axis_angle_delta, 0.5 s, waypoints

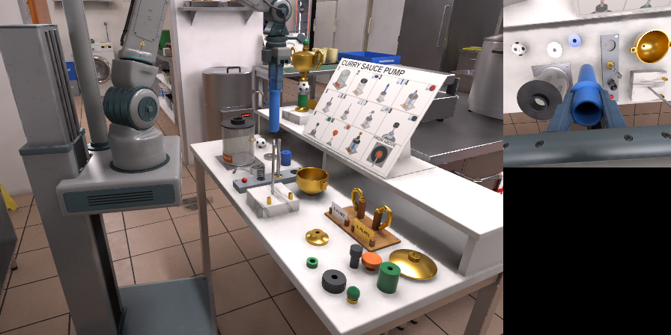R 496 164 314, 0 0 -100, 23 -97 0, 35. Base. Camera 211 -935 527, 17 90 -41, 98 -18 0

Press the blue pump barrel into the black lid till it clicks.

position: -8.8 9.4 3.9; rotation: 0.66 0.75 0.09 0.1; gripper: 2.5
base: 0.0 0.0 0.0
